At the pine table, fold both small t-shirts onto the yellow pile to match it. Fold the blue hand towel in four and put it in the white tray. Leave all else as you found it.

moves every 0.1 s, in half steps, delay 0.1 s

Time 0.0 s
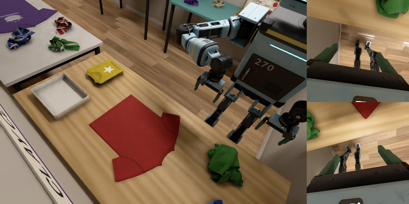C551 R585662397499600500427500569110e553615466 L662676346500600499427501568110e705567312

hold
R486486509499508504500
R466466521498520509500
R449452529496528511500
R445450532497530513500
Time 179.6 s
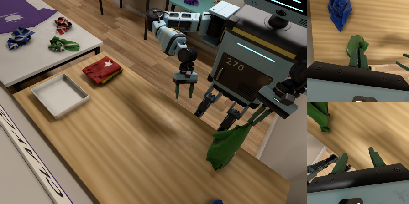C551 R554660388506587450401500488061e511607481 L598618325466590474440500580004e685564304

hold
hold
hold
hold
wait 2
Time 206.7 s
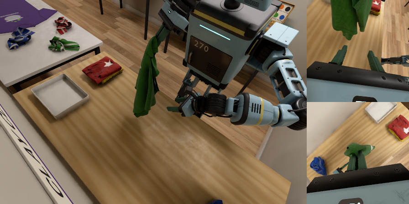C551 R507583383453586484468500595004e502550461 L535650367441567546561500579060e644610334

hold
hold
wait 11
L491508508503502505496
L481518518508504509493
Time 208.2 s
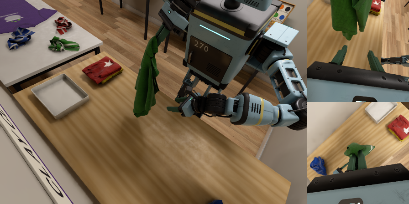C551 R507583383453586484468500595004e502550461 L535650367441566546562500579060e644611334

L478522523510504510500
L476518521511504512496
L478520521511504512500e487530507
L478520521509504513496
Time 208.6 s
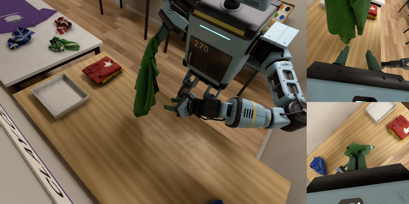C551 R507583383453586484468500595004e502550461 L530655372438558553564499577049e641618335

L478520521509502513500
L478520521511502512497
L477520519511504512500
L478520521511504512496
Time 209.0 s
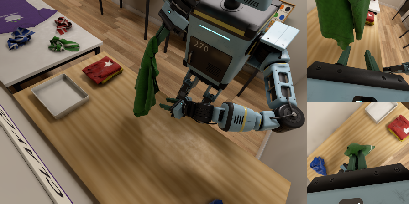C551 R507583383453586484468500595004e502550461 L526659376435548558566499575042e638626338

L478520521511504512500
L479518519509502513500
L488510513506502507500
L497504505
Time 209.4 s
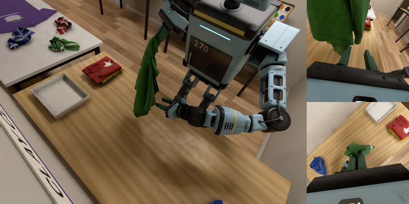C551 R507583383453586484468500595004e502550461 L521663381432538563568500573038e635635342

hold
hold
hold
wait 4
L491504508
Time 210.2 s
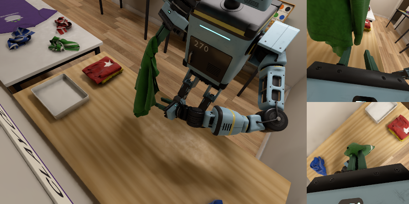C551 R507583383453586484468500595004e502550461 L521663381433538564569500573038e635635342

L483508516
L478510521e476502505
L478508521e476500505
L478504521e476502505
